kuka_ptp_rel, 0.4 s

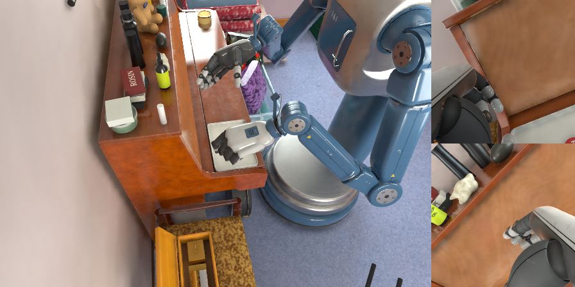R joints 14 21 -37 144 1 -83 120, 584 12 974, 44 82 -36, 78 -55 -31, 136, tips 21 -16 175, 30 148 177, 6 149 178, -18 150 173, -40 147 146. L joints -4 22 -6 141 10 -80 31, 582 232 838, 27 -16 -95, -96 -11 -26, 25, tips 23 -34 161, 23 -98 161, 9 -62 104, -14 -57 93, -30 -56 84. Torso joints 319. Camera 717 801 1652, -9 -60 -80, -99 16 0

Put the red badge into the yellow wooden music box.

L: PTP_REL {A1 5.89, A2 -1.35, A3 -12.52, A4 -0.16, A5 -3.97, A6 -10.60, A7 -4.41}
L: GRIP(32.7)
L: SET_thumb({thumb_x -1.7, thumb_y 6.0, thumb_z 4.1})
L: SET_index({index_x -1.9, index_y -6.7, index_z 6.0})
